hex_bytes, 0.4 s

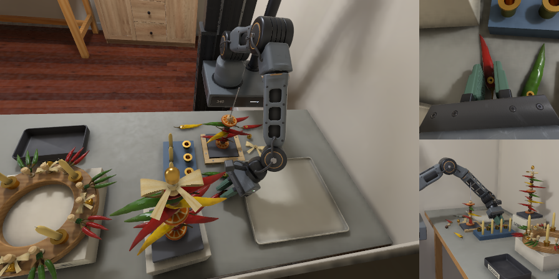R 118 568 238, -64 71 -29, -41 1 91, 18. Base. Camera 1392, 10 78 61, 99 -13 0

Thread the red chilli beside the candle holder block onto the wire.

9958106468388037C5D6F800800800
